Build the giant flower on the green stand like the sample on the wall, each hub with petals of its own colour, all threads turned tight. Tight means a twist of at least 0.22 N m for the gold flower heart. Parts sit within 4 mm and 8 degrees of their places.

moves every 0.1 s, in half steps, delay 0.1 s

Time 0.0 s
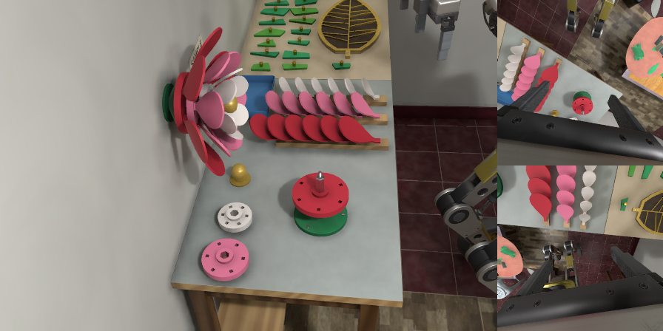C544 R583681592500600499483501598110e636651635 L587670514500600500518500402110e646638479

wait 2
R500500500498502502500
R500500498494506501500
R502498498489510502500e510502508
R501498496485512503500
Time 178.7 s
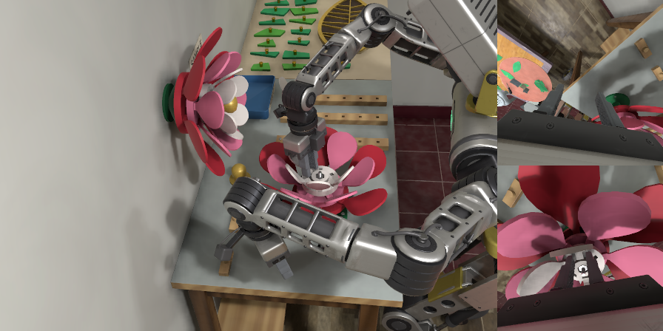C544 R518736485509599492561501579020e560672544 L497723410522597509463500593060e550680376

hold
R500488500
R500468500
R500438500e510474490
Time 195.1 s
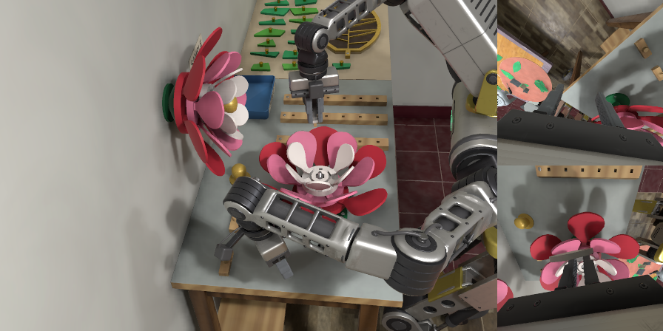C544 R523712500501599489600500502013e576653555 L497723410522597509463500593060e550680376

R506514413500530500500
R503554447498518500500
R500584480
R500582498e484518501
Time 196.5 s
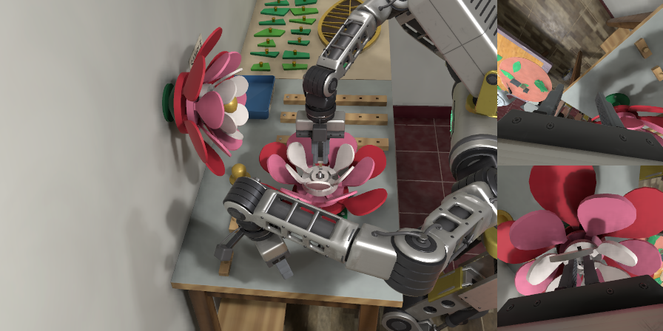C544 R524731488499599489599500487013e570657547 L497723410522597509463500593060e550680376

R500510500500502500500
R500510500
R500510500
R500510500
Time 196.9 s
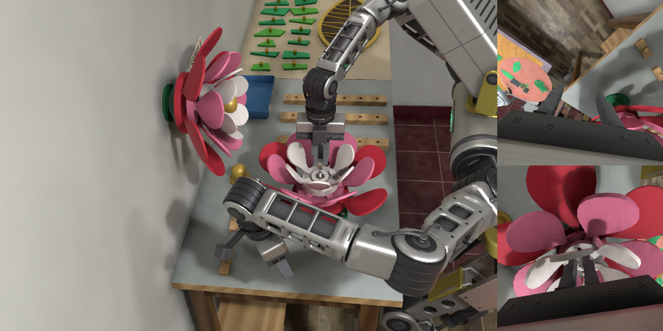C544 R524733488498599489599500486013e570657547 L497723410522597509463500593060e550680376

R500512500
R500512500
R500510500
R500508500
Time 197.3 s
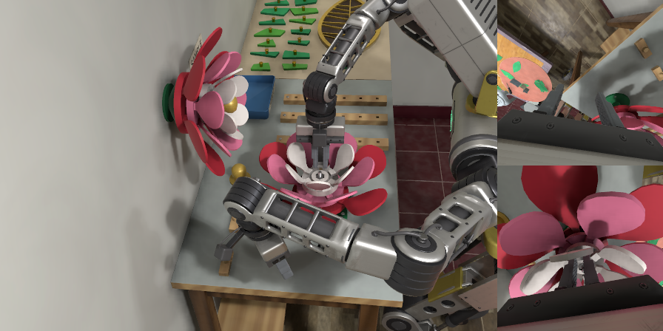C544 R524735488499599489599500486013e569658547 L497723410522597509463500593060e550680376

R500508500
hold
hold
hold
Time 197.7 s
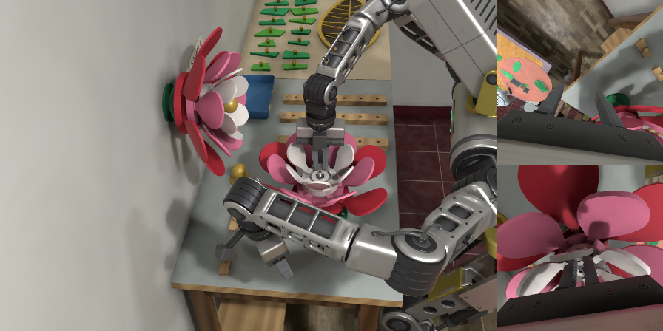C544 R524737488499599489599500486013e569659547 L497723410522597509463500593060e550680376

R500498500500500500510
R500498500500500500507
hold
hold
R500488500
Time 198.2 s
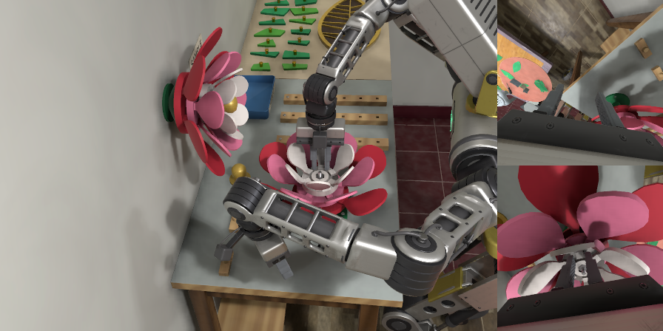C544 R524736488499599489599500486020e569659547 L497723410522597509463500593060e550680376

R500468500
R495442505502492500500
R484420515506478499500e511484496
R469408528512456501540e504490489
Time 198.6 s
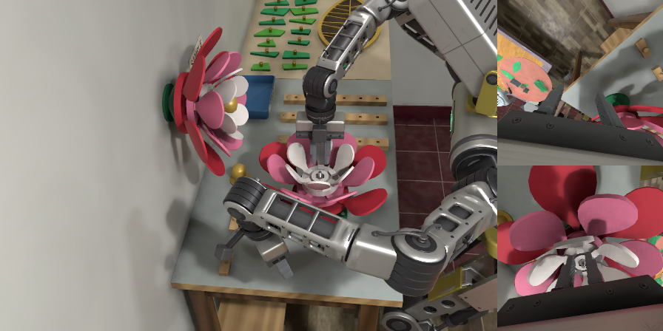C544 R523727489499599490600500490020e571656547 L497723410522597509463500593060e550680376

R456408542518434502540e494502478
R445432554523418505535e488512479
R439466563527408510500e486516489
R437500566526402514500e488518510
